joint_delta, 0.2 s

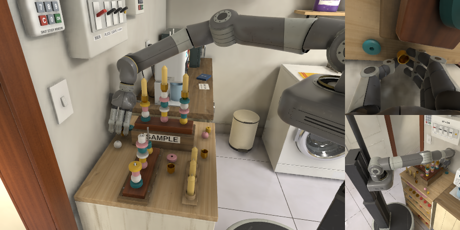R joints -1 85 52 54 -61 64 -120, 703 364 46, -6 30 -95, -76 60 24, 13, tips 0 -19 175, 30 18 178, 0 18 178, -30 15 177. Torso joints 892. Base. Camera -44 728 564, 65 -59 -48, -66 -75 2

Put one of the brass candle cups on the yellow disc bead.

R542459501572511454584487t500505499i500496499m500497499r500499500
